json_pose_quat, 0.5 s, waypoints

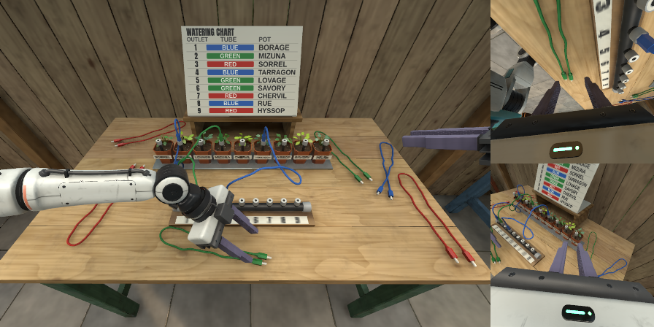R 515 -379 286, 70 45 -56, 54 -84 0, 24. L 370 -10 62, -10 -58 -81, 97 -23 5, 62. Base. Head 0 45. Camera 151 0 574, 70 0 -71, 0 -100 0
{"right": {"position": [0.515, -0.379, 0.286], "rotation": [0.131, -0.847, -0.249, -0.451], "gripper": 0.024}, "left": {"position": [0.370, -0.010, 0.062], "rotation": [0.208, 0.751, 0.584, -0.228], "gripper": 0.062}, "base": [0.000, 0.000, 0.000], "head": [0.001, 0.792]}

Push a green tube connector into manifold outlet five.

{"right": {"position": [0.514, -0.380, 0.286], "rotation": [0.132, -0.847, -0.252, -0.449]}, "left": {"position": [0.367, -0.036, 0.052], "rotation": [0.361, 0.769, 0.519, -0.096], "gripper": 0.026}}
